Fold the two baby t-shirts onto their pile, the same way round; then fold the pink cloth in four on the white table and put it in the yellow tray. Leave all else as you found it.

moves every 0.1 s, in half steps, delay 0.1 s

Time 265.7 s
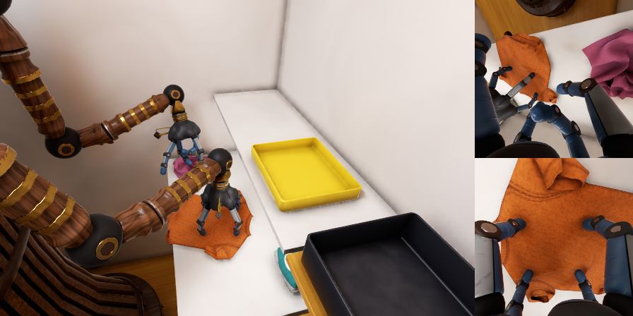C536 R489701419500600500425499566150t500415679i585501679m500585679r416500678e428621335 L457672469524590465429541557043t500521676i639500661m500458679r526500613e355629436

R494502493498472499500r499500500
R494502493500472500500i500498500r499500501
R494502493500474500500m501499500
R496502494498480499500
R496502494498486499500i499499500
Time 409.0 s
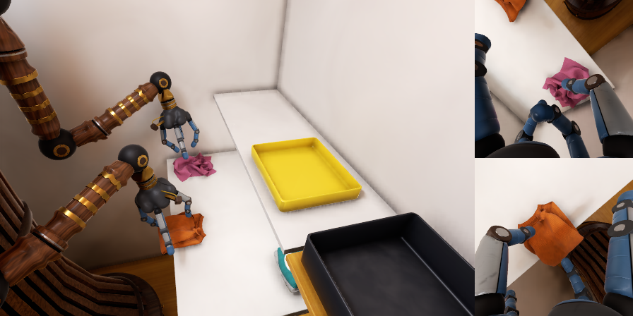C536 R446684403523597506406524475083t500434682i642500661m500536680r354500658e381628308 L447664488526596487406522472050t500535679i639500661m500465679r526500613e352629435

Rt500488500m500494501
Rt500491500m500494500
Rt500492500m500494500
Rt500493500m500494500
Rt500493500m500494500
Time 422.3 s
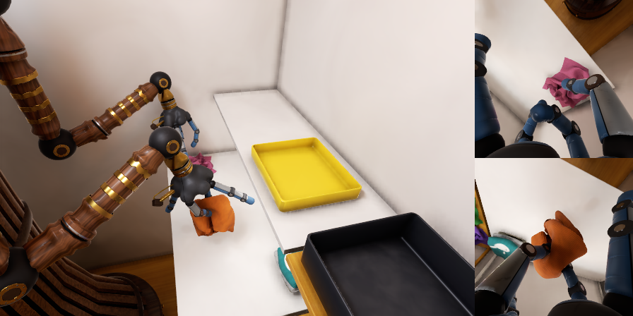C536 R482661395535593509518484597007t500487680i642500661m503513679r354500658e389629318 L447664488526596487406522472050t500535679i639500661m500465679r526500613e352629435

R508498493512530499500
R508498493512532499500
R507498494513532501500
R507498494513530501500
R509498495513530499500
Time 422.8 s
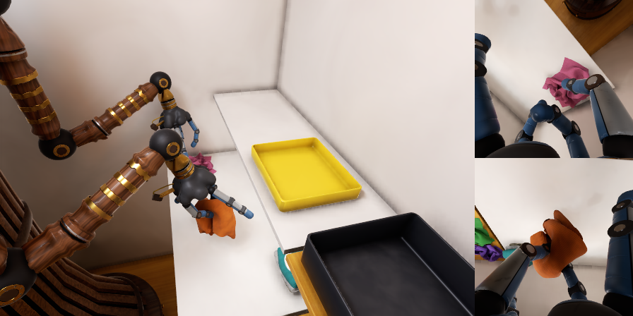C536 R485660394537592509546473585007t500487680i642500661m503513679r354500658e388629318 L447664488526596487406522472050t500535679i639500661m500465679r526500613e352629435

R509500495515530500500
R507500494515528500500
R507498494513524499500
R504498495510520498500
R502498496507516499500
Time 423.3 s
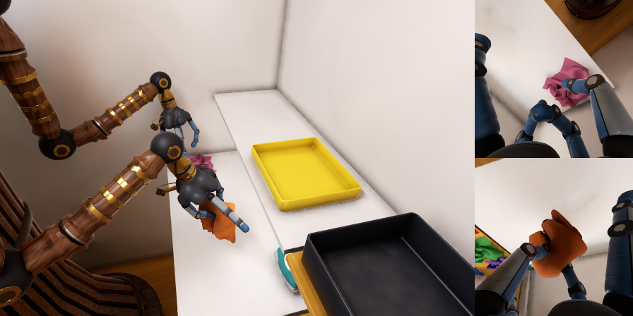C536 R487661393539591511564464569007t500487680i642500661m503513679r354500658e388629317 L447664488526596487406522472050t500535679i639500661m500465679r526500613e352629435

R501498498504512500500
R501498498503506499500
hold
hold
hold
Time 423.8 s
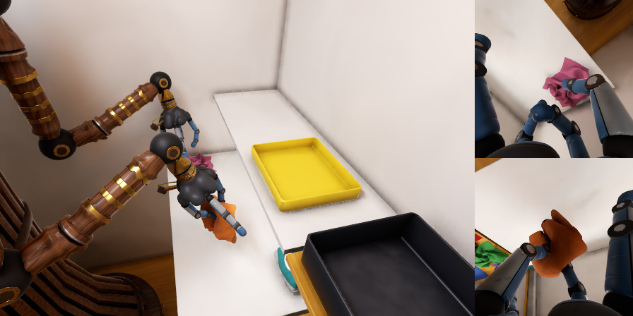C536 R487660393541591511568462563007t500487680i642500661m503513679r354500658e387629317 L447664488526596487406522472050t500535679i639500661m500465679r526500613e352629435

hold
hold
hold
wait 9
R501500498504504500500 L499498497500502500500
R503500497507510499500 L502498496500504500500
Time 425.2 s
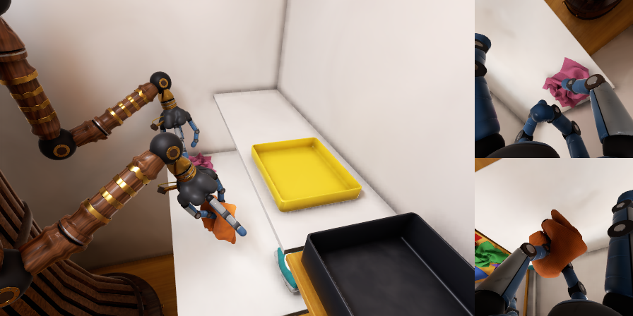C536 R487660393541591511568462562007t500487680i642500661m503513680r354500658e387629317 L447664488526596487406522473050t500535679i639500661m500465679r526500613e352629435

R506500496508514497500 L503500493503506499500
R511502496511518496500 L506502492503510497500
R517504497515522491500 L507502490503512497500
R523504497517524488500 L507500490505514498500
R529504498518522484500 L507500490505518498500
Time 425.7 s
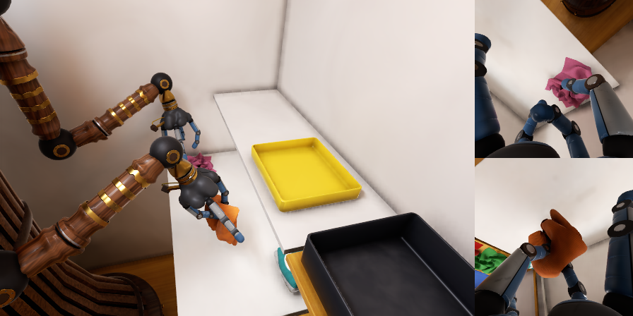C536 R491661393547587513575453546007t500487680i642500661m503513680r354500658e385629315 L448665487526596487405524481050t500535679i639500661m500465679r526500613e352629434

R533504500520520480500 L509502489508520497500
R537506501518516475500 L509502489508520497500
R541506505518512471500 L509502491508520497500
R545506507518508469500 L508502493509520495500
R545508507517506468500 L505502494511518496500
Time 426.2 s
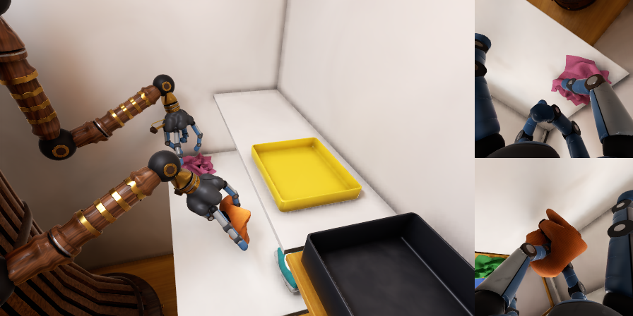C536 R501663394564575517571434526007t500487680i642500661m503514680r354500658e381629313 L451666485526596488404526499050t500535679i639500661m500465679r526500613e352629434

R548508506514504469500 L505502494511518496500
R549506509512502468500 L507502494511520496500
R551502510511502470500 L507502494511522496500
R552502510509500471500 L505502494511522496500
R552500510508500473500 L505502494510522498500
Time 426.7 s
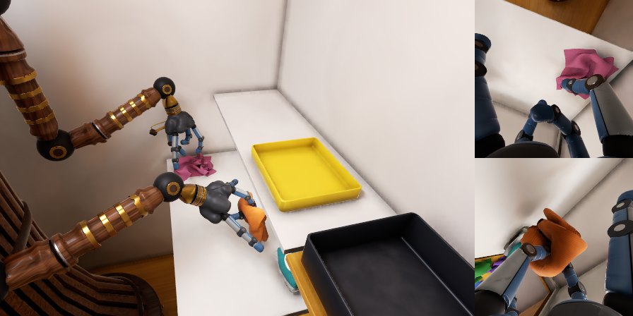C536 R516664397582553522551415514007t500488680i642500661m503514680r354500658e380629312 L453667484528596492407529520050t500535679i639500661m500465679r526500613e351629433

R551500510507500475500 L506504492512522499500
R552498512506498476500 L506504492512522499500
R552496512505498478500 L505506494512524499500
R552496512506500481500 L505506494511524496500
R554494511505500485500 L506506492511524496500
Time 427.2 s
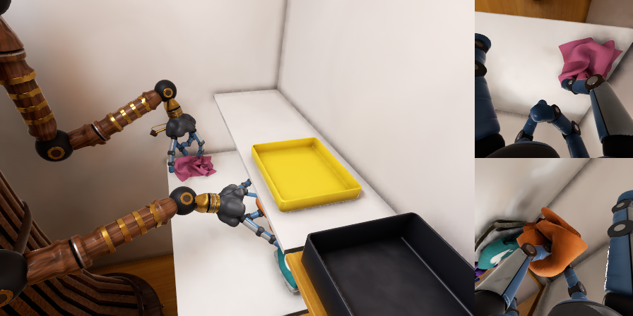C536 R532663401592530525529405508007t500488680i642500661m503515680r354500658e388629318 L455669482528596496415527546050t500535679i639500661m500465679r526500613e350629432

R552492512503498488500 L508506493512524499500
R552490510502500490500 L510506493512524499500
R552488510502500490500 L510506492512524499500
R552486510501500492500 L509508489512522499500
R551486508502500495500 L509508491513522499500
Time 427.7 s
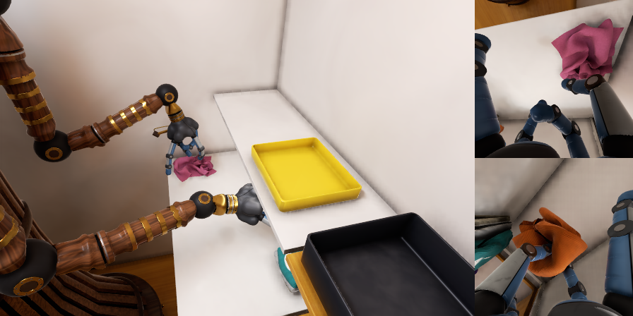C536 R546661404595520526519402505007t500488679i642500661m503515680r354500658e397629324 L458671481529596499427523565050t500535679i639500661m500465679r526500613e349629432

R550484507502500496500 L508506493513522501500
R543486506 L508504493509520500500
R535490505501500498500 L505504494507516499500
R525492503 L502502496506512501500
R517494501 L502500496504508500500
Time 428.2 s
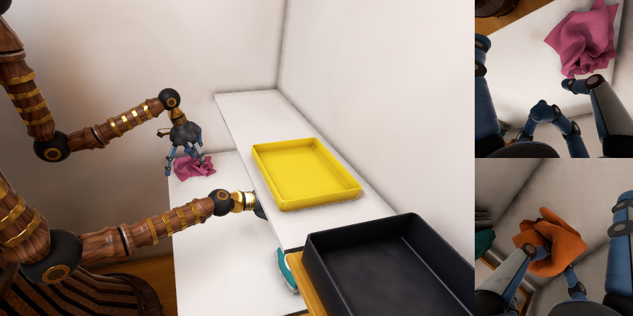C536 R560658407595516526516401504007t500488679i642500661m503515680r354500658e409627330 L460673479529596503442515580050t500535679i639500661m500465679r526500613e349629431

R509494500
L499500497500502500500
hold
hold
hold
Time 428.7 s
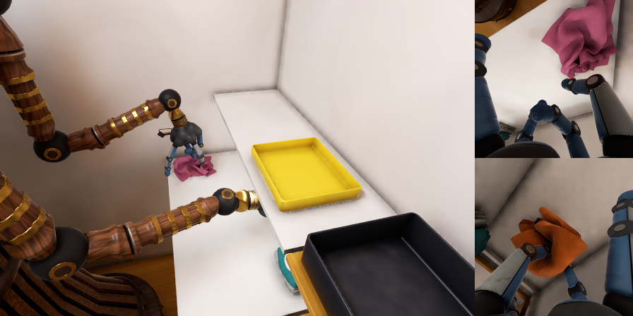C536 R562657407595516526516401504007t500488679i642500661m503515680r354500658e410627330 L461673479529596503445514582050t500535679i639500661m500465679r526500613e349629431

hold
hold
hold
hold
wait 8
R499496493
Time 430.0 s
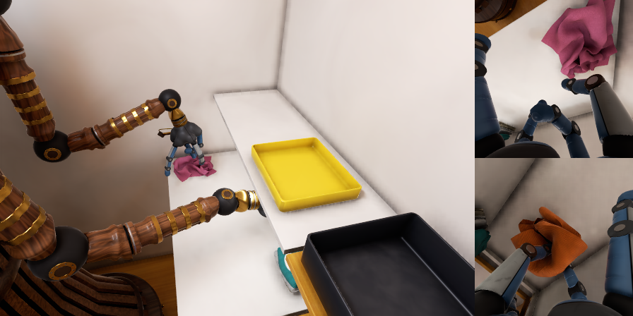C536 R562657407595516526516401504007t500488679i642500661m503515680r354500658e410627330 L461673479529596503445514582050t500535679i639500661m500465679r526500613e349629431

R500496485
R504496476
R507496470501500498500
R506494461
R507496455
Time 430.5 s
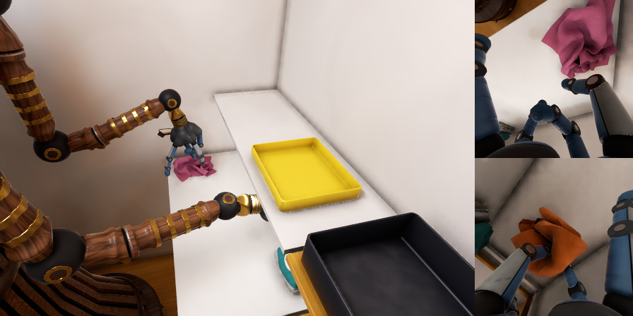C536 R563657400595516526515401504007t500488679i642500661m503515680r354500658e408627328 L461673479529596503445514582050t500535679i639500661m500465679r526500613e349629431

R509496451
R508496453
R509496451
R509498451
R506496452500500500500
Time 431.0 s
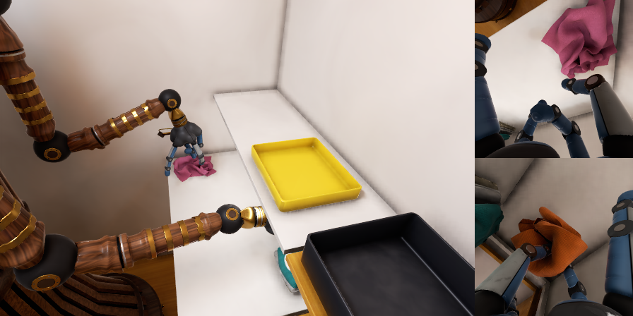C536 R566656389595516526515401504007t500488679i642500661m503515680r354500658e406628326 L461673479529596503445514582050t500535679i639500661m500465679r526500613e349629431

R506496452499500502500
R504496451
R502498452499500502500
R492502455
R481508459499500502500
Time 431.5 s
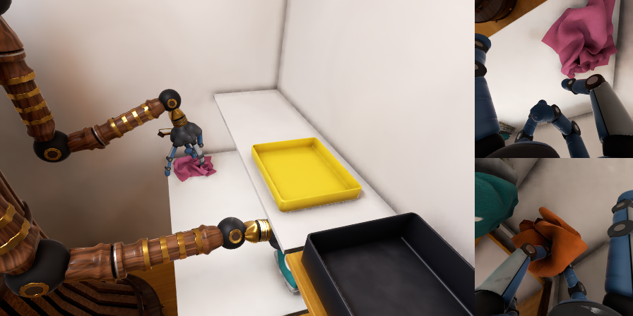C536 R567657375595518526517402505007t500488679i642500661m503515680r354500658e402628322 L461673479529596503445514582050t500535679i639500661m500465679r526500613e349629431

R472516470498500504500
R470520480499500506500
R472524485499500506500
R477520492498500504500
R483516494498500504500
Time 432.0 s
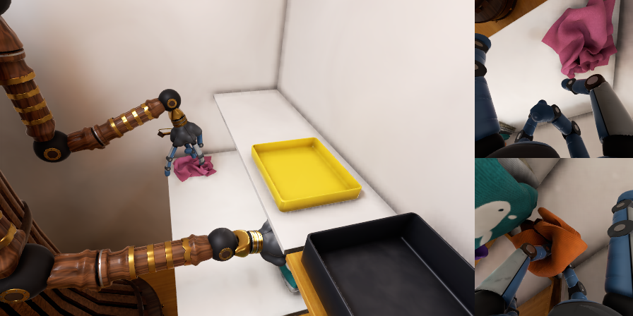C536 R560663370594522526522403506007t500488679i642500661m503515680r354500658e396629320 L461673479529596503445514582050t500535679i639500661m500465679r526500613e349629431

R488512497498500504500
hold
R496500498
hold
hold
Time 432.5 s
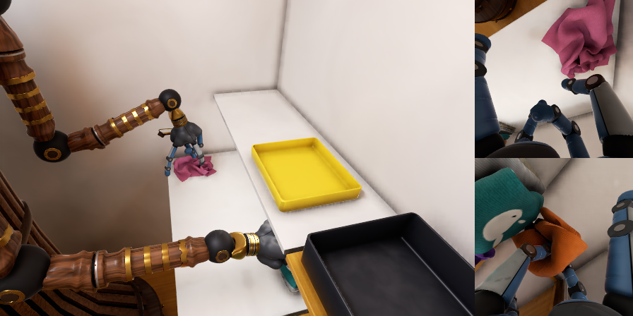C536 R558665369594524525523403507007t500488679i642500661m503515680r354500658e395629320 L461673479529596503445514582050t500535679i639500661m500465679r526500613e349629431

hold
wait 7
R498502499
R498506499
R498510499501500503500
R496514498
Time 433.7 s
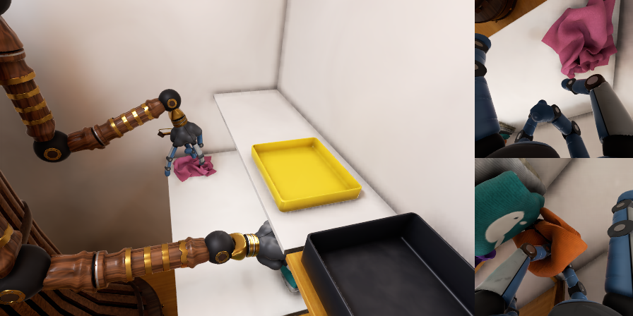C536 R558666369593525526524403507007t500488679i642500661m503515680r354500658e395629320 L461673479529596503445514582050t500535679i639500661m500465679r526500613e349629431

R496520500498500504500
R494524499498500505500
R493522497499500508500
R491522496498500510500
R488520497496500514500
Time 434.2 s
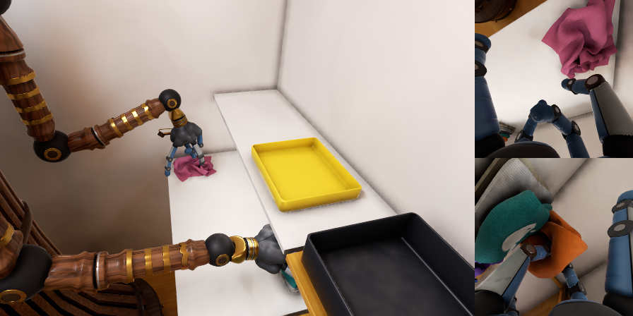C536 R557672369592530525529405508007t500488679i642500661m503515680r354500658e395629320 L461673479529596503445514582050t500535679i639500661m500465679r526500613e349629431

R485518495494500517500
R481516494494500517500
R479514493496500518500
R480508495497500516500
R482504496497500512500
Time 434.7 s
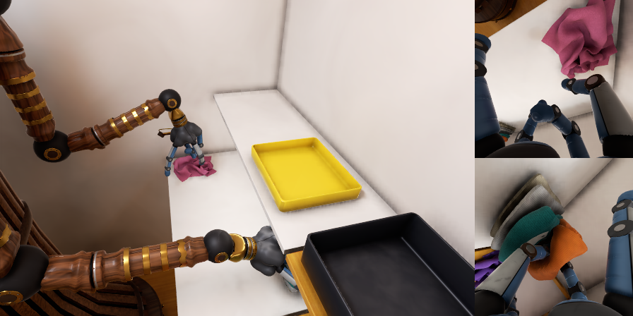C536 R552678367586546524544411512007t500488680i642500661m503514680r354500658e394629320 L461673479529596503445514582050t500535679i639500661m500465679r526500613e349629431

R486502498497500507500
R488500497498500505500
R493500497500500504500
hold
hold
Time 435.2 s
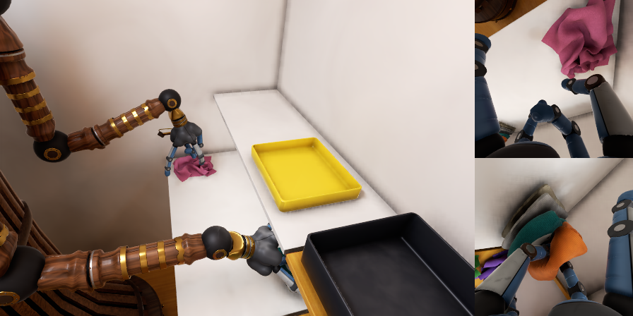C536 R550679367583550523548413513007t500488680i642500661m502514680r354500658e393629319 L461673479529596503445514582050t500535679i639500661m500465679r526500613e349629431

hold
R502498501
R504498502
R505498502
R508498501
R510496502
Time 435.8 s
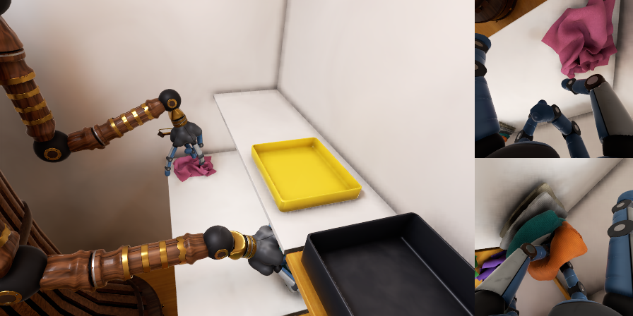C536 R551678367583550523548413513007t500488680i642500661m503514680r354500658e394629320 L461673479529596503445514582050t500535679i639500661m500465679r526500613e349629431

R508496501
R506498501
R504498502
R502498501
hold
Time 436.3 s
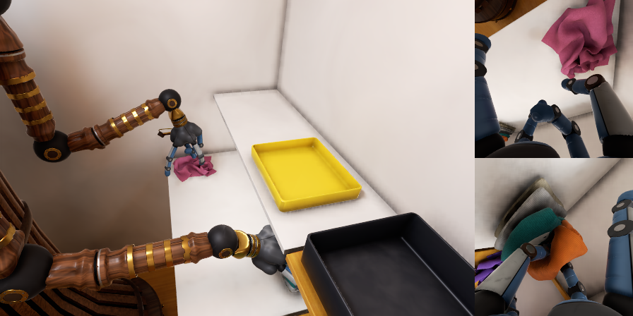C536 R554678368583550523548413513007t500488680i642500661m503514680r354500658e396629320 L461673479529596503445514582050t500535679i639500661m500465679r526500613e349629431

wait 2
Rt500500499m497506500
hold
Rm498506500
Rm499506500
Rm500506500
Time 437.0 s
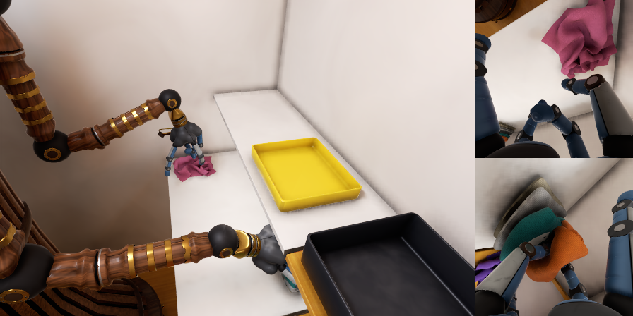C536 R554678368583550523548413513013t500487679i642500661m500520680r354500658e396629320 L461673479529596503445514582050t500535679i639500661m500465679r526500613e349629431

Rm500506500
Rm500506500
Rm500506500
Rm500506500
Rm500506499
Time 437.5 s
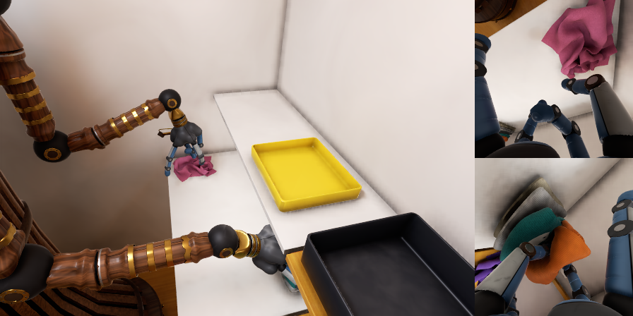C536 R554678368583550523548413513022t500488679i642500661m500529680r354500658e396629320 L461673479529596503445514582050t500535679i639500661m500465679r526500613e349629431

Rm500506499
Rm500506499
Rm500506499
Rm500506499
Rm500507500
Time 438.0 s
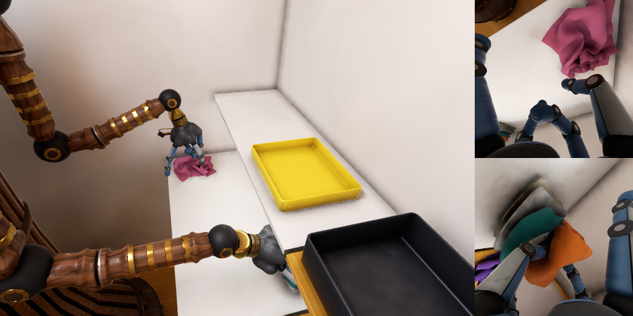C536 R554678368583550523548413513031t500488679i642500661m500538678r354500658e396629320 L461673479529596503445514582050t500535679i639500661m500465679r526500613e349629431

Rm500508500
Rm500509501
Rm500509501
Rm500509500
Rm500509500
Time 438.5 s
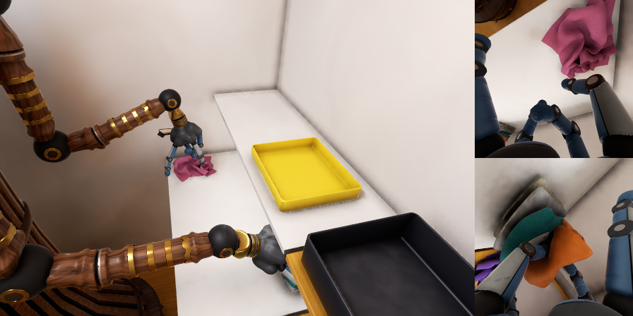C536 R554678368583550523548413513043t500488679i642500661m500550679r354500658e396629320 L461673479529596503445514582050t500535679i639500661m500465679r526500613e349629431

R495498498m500508500
R490498498499500502500
R485498495
R480500495499500502500
R473502492498500504500
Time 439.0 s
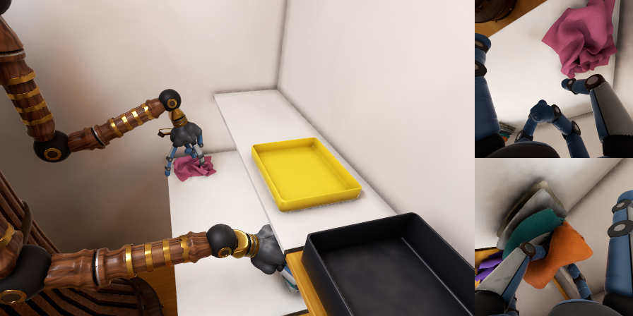C536 R551678367583551523549414513052t500488679i642500661m500559679r354500658e394629320 L461673479529596503445514582050t500535679i639500661m500465679r526500613e349629431

R467500492498500504500
R465502491498500505500
R467504492499500506500
R466506489499500506500
R466502489498500505500
